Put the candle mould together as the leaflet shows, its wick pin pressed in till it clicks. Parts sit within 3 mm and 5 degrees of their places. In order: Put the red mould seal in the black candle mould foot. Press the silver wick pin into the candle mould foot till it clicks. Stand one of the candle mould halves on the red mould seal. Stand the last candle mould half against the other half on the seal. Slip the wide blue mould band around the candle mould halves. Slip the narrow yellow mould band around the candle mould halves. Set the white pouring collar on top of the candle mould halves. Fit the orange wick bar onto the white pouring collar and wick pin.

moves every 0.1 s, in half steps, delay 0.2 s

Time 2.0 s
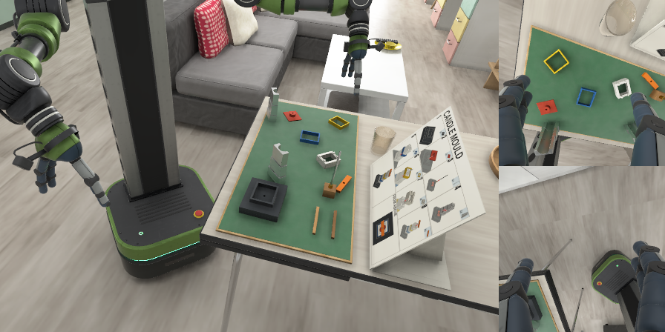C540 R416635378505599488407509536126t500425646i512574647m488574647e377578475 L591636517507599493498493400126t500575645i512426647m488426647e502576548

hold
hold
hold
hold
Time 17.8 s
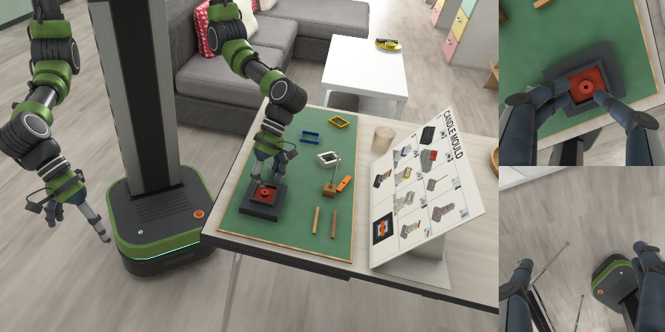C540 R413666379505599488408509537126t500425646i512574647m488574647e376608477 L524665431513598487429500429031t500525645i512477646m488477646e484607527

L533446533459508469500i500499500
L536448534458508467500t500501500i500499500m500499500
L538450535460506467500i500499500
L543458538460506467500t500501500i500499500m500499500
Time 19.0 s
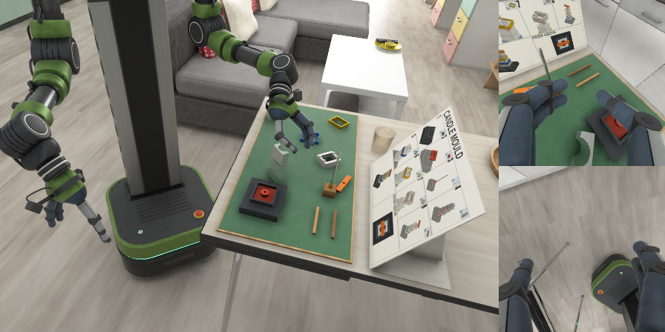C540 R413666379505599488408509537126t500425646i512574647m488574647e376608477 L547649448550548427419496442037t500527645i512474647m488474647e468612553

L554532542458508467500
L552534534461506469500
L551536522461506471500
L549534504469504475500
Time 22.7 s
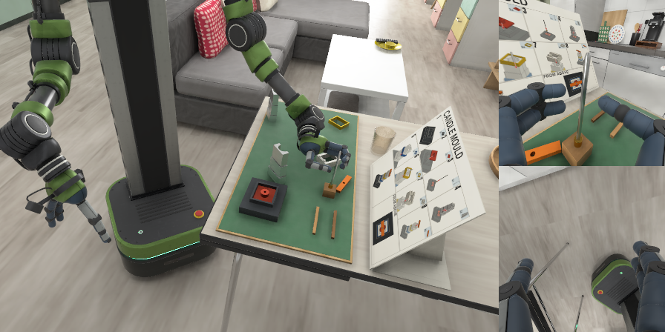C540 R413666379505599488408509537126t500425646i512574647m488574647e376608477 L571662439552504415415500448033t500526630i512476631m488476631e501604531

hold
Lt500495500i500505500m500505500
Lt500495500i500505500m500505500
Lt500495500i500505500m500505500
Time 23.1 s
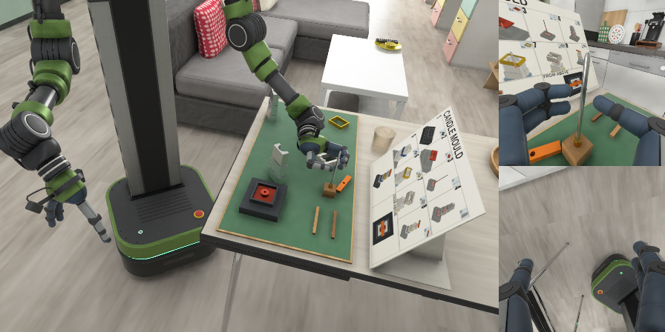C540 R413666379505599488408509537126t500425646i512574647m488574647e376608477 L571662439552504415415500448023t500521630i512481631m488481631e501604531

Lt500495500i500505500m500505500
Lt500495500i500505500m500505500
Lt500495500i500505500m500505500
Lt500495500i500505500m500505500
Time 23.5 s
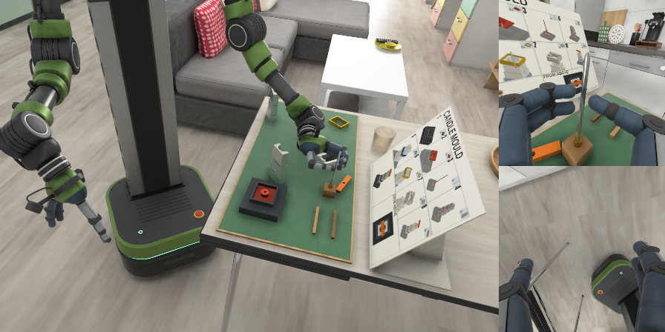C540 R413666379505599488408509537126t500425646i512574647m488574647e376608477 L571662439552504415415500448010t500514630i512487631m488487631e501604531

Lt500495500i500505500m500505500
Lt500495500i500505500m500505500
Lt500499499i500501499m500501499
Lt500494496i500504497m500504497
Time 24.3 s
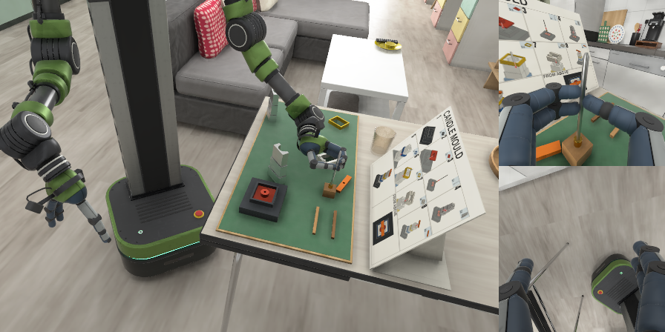C540 R413666379505599488408509537126t500425646i512574647m488574647e376608477 L571662439552504415415500448000t500508628i512491630m488491630e501604532

L499456502
L498448501
L498450501t500489494
L498456501
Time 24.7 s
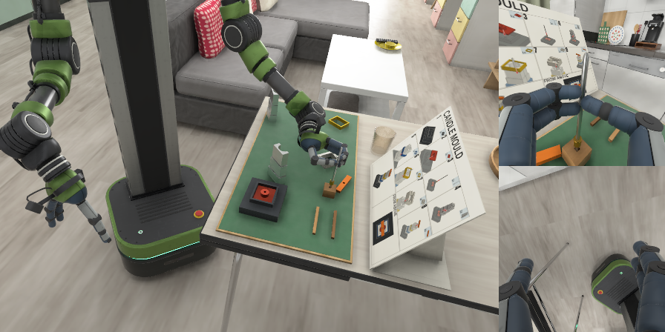C540 R413666379505599488408509537126t500425646i512574647m488574647e376608477 L571656439552504415415500448000t500506626i512493630m488493629e496606535

L498470501
L499484502t500490493
hold
hold
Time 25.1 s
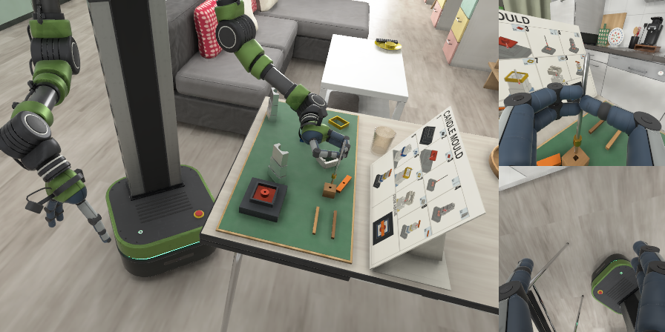C540 R413666379505599488408509537126t500425646i512574647m488574647e376608477 L571651439552504415415500448000t500506627i512492630m488492630e493608537

hold
L477496498
L450494492498500499500
L417492484
L393488478
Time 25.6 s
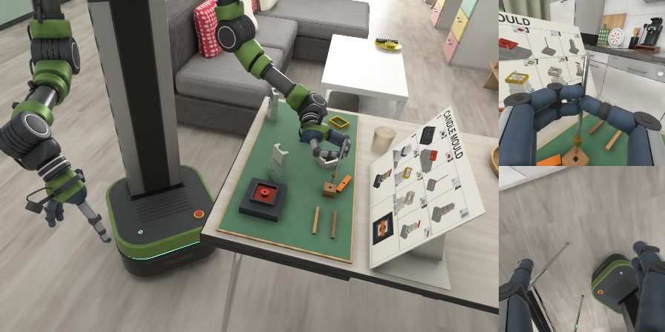C540 R414666379505599488408509537126t500425646i512574647m488574647e376608477 L569651438552504415415500448000t500506627i512492630m488492630e491608538

L376488475498502499500
L367486475
L363486474
L363486474496500499500
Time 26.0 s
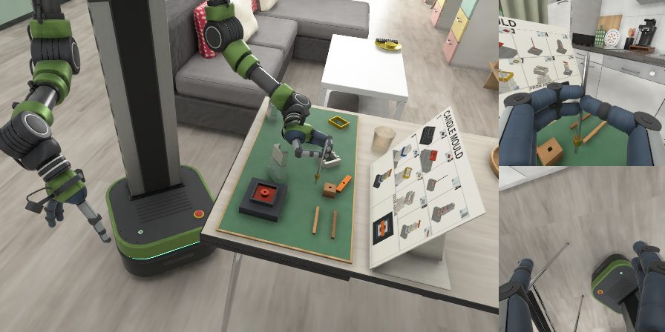C540 R413666379505599488408509537126t500425646i512574647m488574647e376608477 L550649434552503415415500448000t500506627i512492630m488492630e478611544

L367488475
L377492478
L407506485498502499500
L442518490
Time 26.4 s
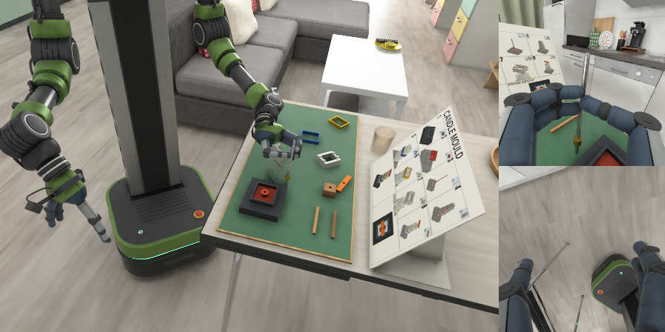C540 R413666379505599488408509537126t500425646i512574647m488574647e376608477 L529647429552501415415500448000t500506627i512492630m488492630e470612551

L472520497
hold
hold
hold
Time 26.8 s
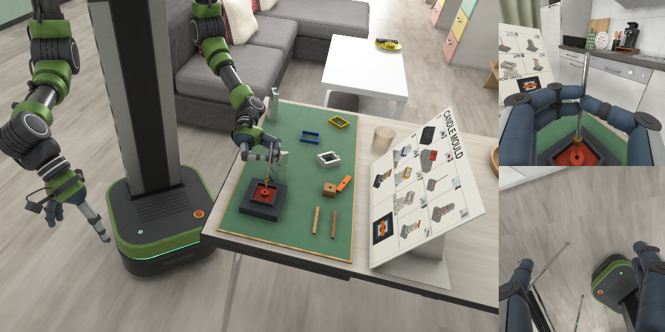C540 R413666379505599488408509537126t500425646i512574647m488574647e376608477 L522650428552500415415500448000t500506627i512492630m488492630e469612553

hold
L501502502
L501508502
L501510502
L501512502
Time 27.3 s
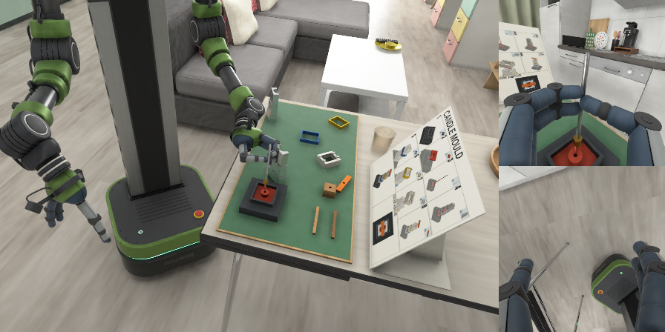C540 R413666379505599488408509537126t500425646i512574647m488574647e376608477 L522650428552500414414500448000t500506627i512492630m488492630e469612552

L501512502
L501514502
hold
L499506502
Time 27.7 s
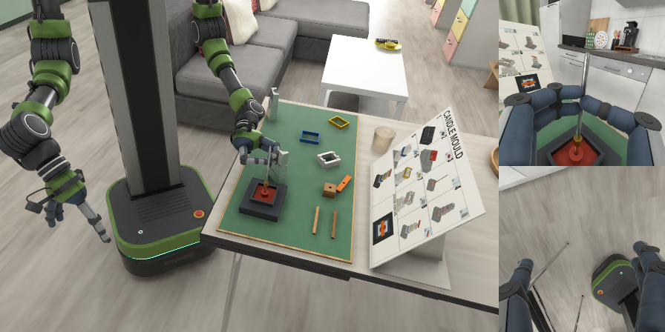C540 R413666379505599488408509537126t500425646i512574647m488574647e376608477 L522653428552500414414500448000t500506627i512492630m488492630e470612551

hold
hold
hold
L499506502
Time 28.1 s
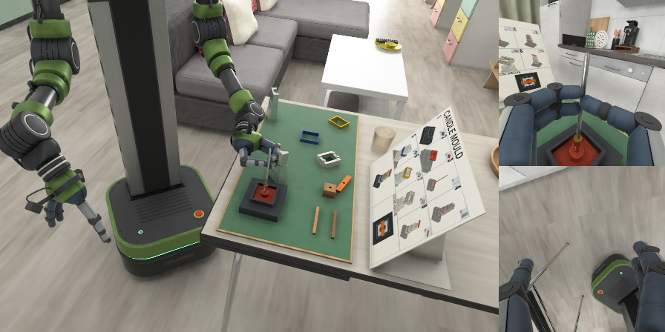C540 R413666379505599488408509537126t500425646i512574647m488574647e376608477 L522654428552500414414500448000t500507627i512492630m488492630e470612551

L499514502
L499518502
L499522502
L501520502
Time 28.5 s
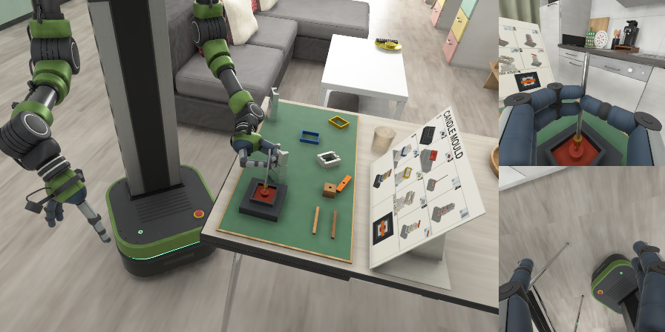C540 R413666379505599488408509537126t500425646i512574647m488574647e376608477 L522655428552500414414500448000t500507627i512492630m488492630e470612550

L501520502
L501522502
L499524504
hold
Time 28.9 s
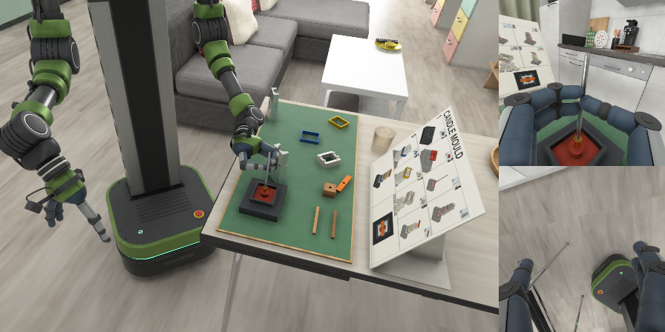C540 R413666379505599488408509537126t500425646i512574647m488574647e376608477 L522658428552500414414500448000t500507627i512492630m488492630e471612548

L499512502501500502500
L499508504
L499504504
L499500504
L499496502
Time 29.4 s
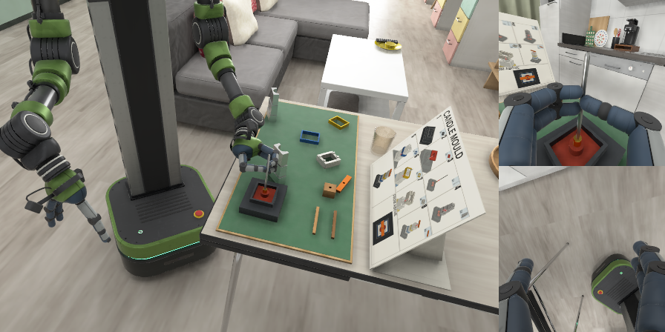C540 R413666379505599488408509537126t500425646i512574647m488574647e376608477 L522658428551500414414500449000t500506627i512492630m488492630e472612548

hold
L499496502
hold
hold
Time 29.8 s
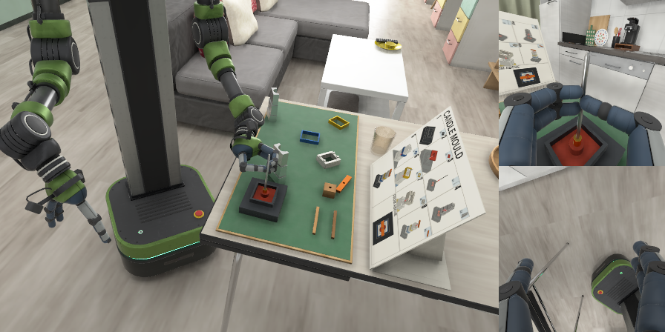C540 R413666379505599488408509537126t500425646i512574647m488574647e376608477 L522658428552501414414500448000t500506627i512492630m488492630e471612549

hold
L501498502
L501500502t500492494i500507496m500508496
Lt500497498i500503499m500503499
Lt500501500i500499500m500499500
Lt500502500i500498500m500498500
Lt500504500i500496500m500496500
Lt500505500i500495500m500495500
Lt500506501i500494500m500495500
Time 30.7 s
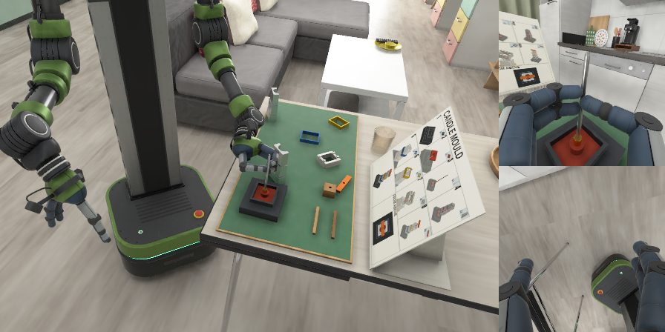C540 R413666379505599488408509537126t500425646i512574647m488574647e376608477 L522658428552500414414500448000t500508627i512491630m488491630e471612548

L499500502t500505502m500496500
Lt500504502
hold
L497498505t500505501i500496501m500495501
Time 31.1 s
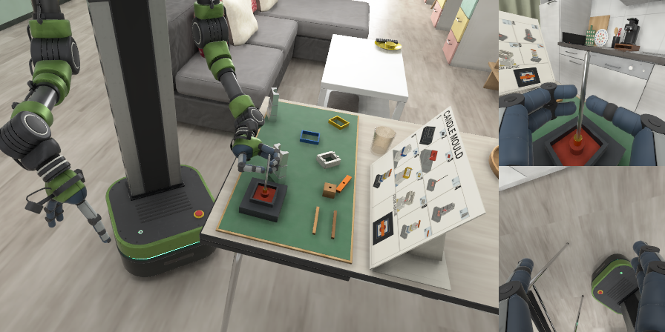C540 R413666379505599488408509537126t500425646i512574647m488574647e376608477 L522659428552500414414500448012t500515629i512485630m488486630e471612548

L489492520i500496500m500496500
L479486537t500505500m500496500
L471482549t500505500i500495500m500495500
L471482549
L480486536
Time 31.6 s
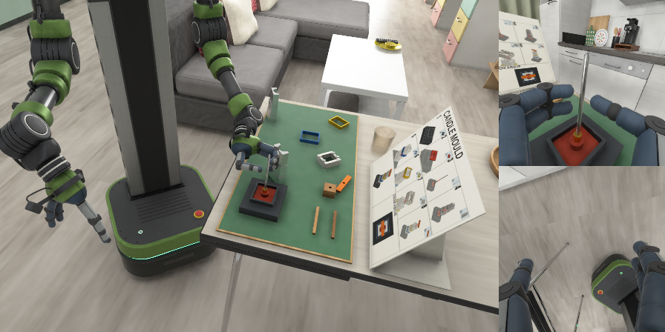C540 R413666379505599488408509537126t500425646i512574647m488574647e376608477 L519657432551501414414500448022t500520629i512481630m488481630e468612554

L489492520
hold
hold
hold
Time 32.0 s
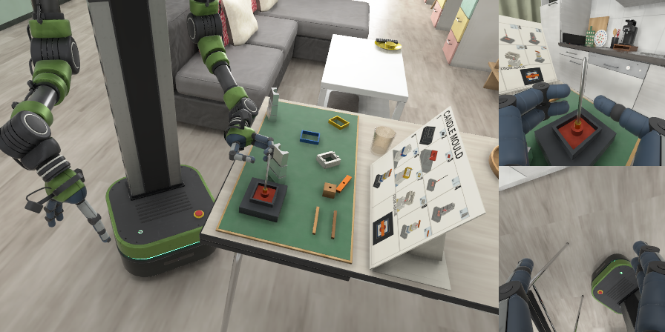C540 R413666379505599488408509537126t500425646i512574647m488574647e376608477 L516656437552501414414500448028t500523630i512478631m488478631e466612558

hold
R499494502 L499494502
R499482502e499484498 L501482502e501484498
R501466502e499466498 L501466502e501466498
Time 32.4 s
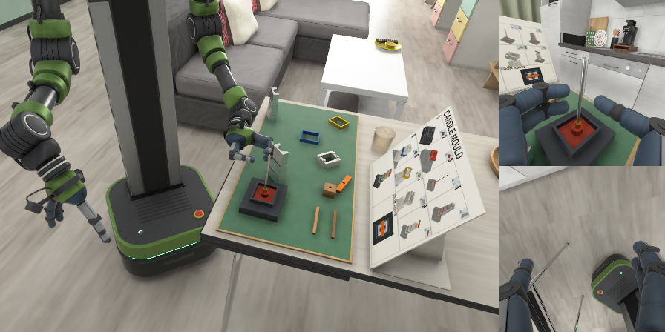C540 R413665379505599488408509537126t500425646i512574647m488574647e376608477 L516655437552500414414500448028t500523630i512478631m488478631e466612558

R501448502e501450498 L501448502e500452500
R501434502e499446498 L501434502e497446505
R499434502e499446498 L499436502e499446502
R499440502e499446498 L499442502e500446500
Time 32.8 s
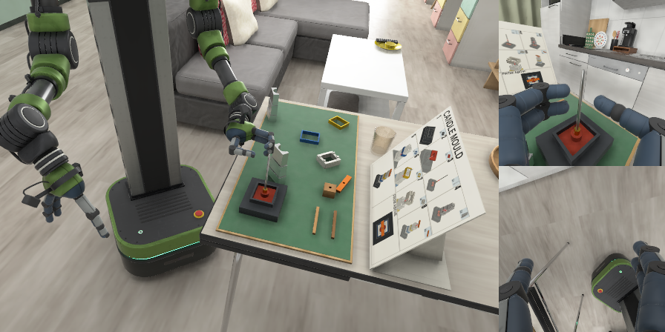C540 R413658379505599488408509537126t500425646i512574647m488574647e376602477 L517648437552500414414500448028t500523630i512478631m488478631e465605559

R499446502e499444498 L499446502e501446498
R500444500e501444498 L501444502e501444498
R500444500e501444498 L501444502e501444498
R501452502e501444498 L501452502e503444495
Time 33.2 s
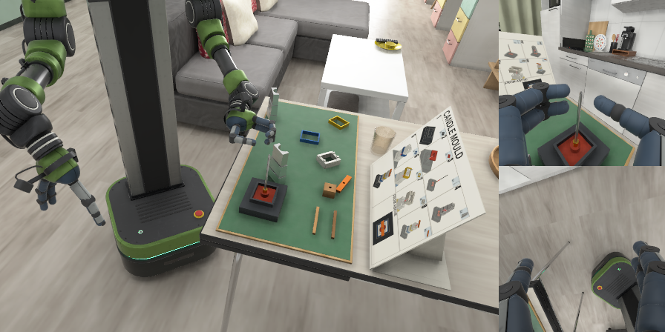C540 R413649379505599488408509537126t500425646i512574647m488574647e376593477 L516639437552501414414500448028t500523630i512478631m488478631e465597559

R501468502e499456498 L499468502e504458493
hold
hold
hold
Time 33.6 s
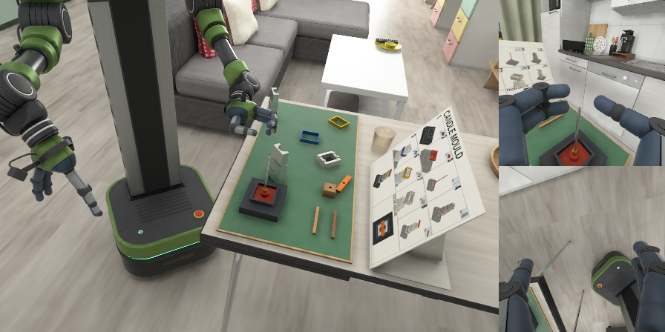C540 R413643379505599488408509537126t500425646i512574647m488574647e376586477 L516633437552501414414500448028t500523630i512478631m488478631e466589558

R499498502
R499498502
hold
L503500505501500498500t500501500i500499500m500499500
L512502515503500489500
L522506529509498479500t500503500i500497500m500497500
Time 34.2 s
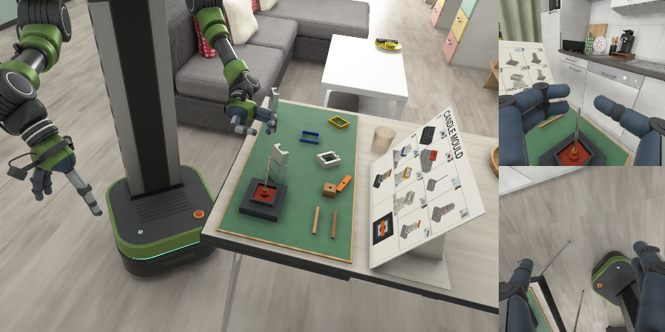C540 R413643379505599488408509537126t500425646i512574647m488574647e376585477 L516633437552500414414500448028t500523630i512478631m488478631e466589558

L532508543513498470500
L541512555517498462500t500504500i500496500m500496500
L547514562520500458500
L548514566521504455500t500504500i500496500m500496500
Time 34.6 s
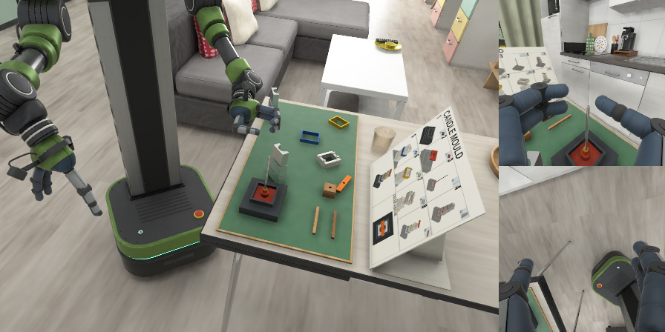C540 R413643379505599488408509537126t500425646i512574647m488574647e376585477 L520634441552499415415512448033t500525630i512476631m488476631e464589560

L548514566523506455500
L547514568526510456500t500504500i500496500m500496500
L545514569528512458500
L543512569529514459500t500504501i500496501m500496501
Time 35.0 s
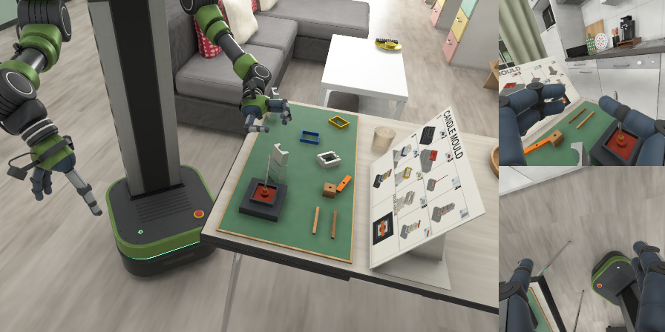C540 R413643379505599488408509537126t500425646i512574647m488574647e376585477 L528636451549496413421539453041t500529630i512472631m488472631e460588560

L541512572532514463500
L540512572532514465500t500504503i500496503m500496503
L536512573535516466500t500503503
L533512572537516466500t500504504i500496504m500496504
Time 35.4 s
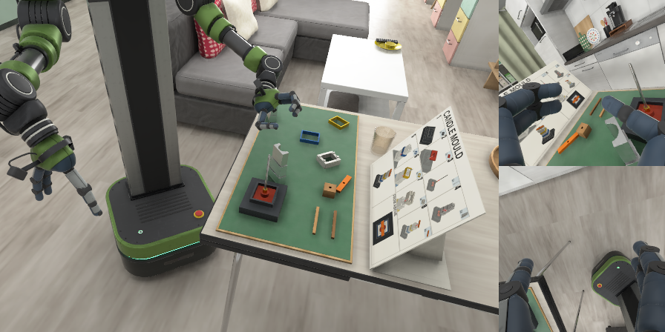C540 R413643379505599488408509537126t500425646i512574647m488574647e376585477 L535639462541500409429563468048t500533630i512468632m488468632e458588558

L529510573538518470500
L527508572540518471500t500503505i500497505m500497505
L523506573540518473500
L519506574541518475500t500503505i500497505m500497505
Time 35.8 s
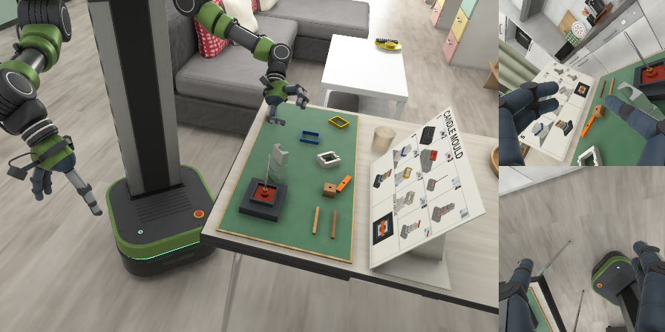C540 R413643379505599488408509537126t500425646i512574647m488574647e376585477 L540641476532514406442581492058t500538635i512463636m488463636e457588556

L513506573541516477500i500498503m500498503
L509506574544516480500t500503504i500497504m500497504
L505504573545516482500t500502502
L500502572547518483500t500502503i500498503m500498503
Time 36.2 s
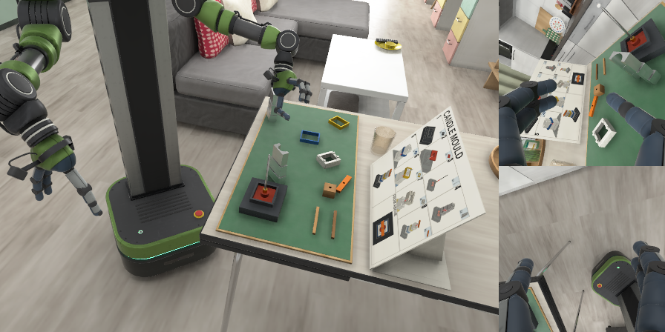C540 R413643379505599488408509537126t500425646i512574647m488574647e376585477 L543643486527529408452587514064t500541640i512460641m488460641e455588555

L498502571547518483500
L496502571548518485500t500502502i500499502m500499502
L493500570547518490500t500501502
L492500570547518492500t500501502i500499502m500499502
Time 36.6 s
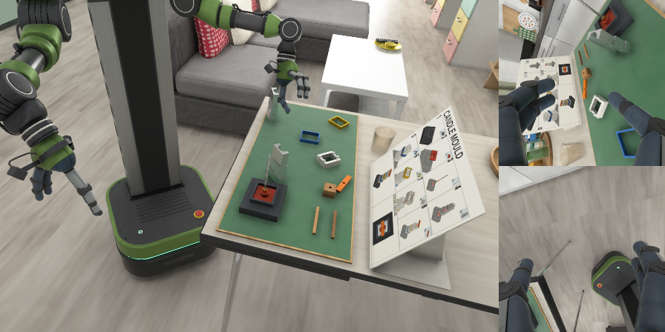C540 R413643379505599488408509537126t500425646i512574647m488574647e376585477 L543644499521553418464583543069t500543643i512457644m488457644e454588555

L487500570548518494500
L485500568548516496500t500501501i500499501m500499501
L483500569549516498500
L482500567550516501500
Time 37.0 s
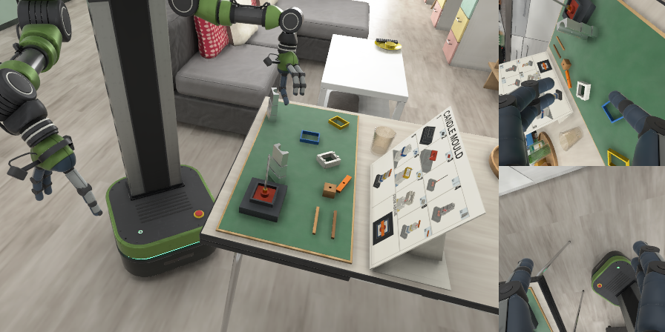C540 R413643379505599488408509537126t500425646i512574647m488574647e376585477 L541645511516572433473569567072t500545645i512456646m488456646e453588556

L480500567550516501500
L480500567550514503500
L478500566551512505500
L478500566551512507500t500501500i500499500m500499500
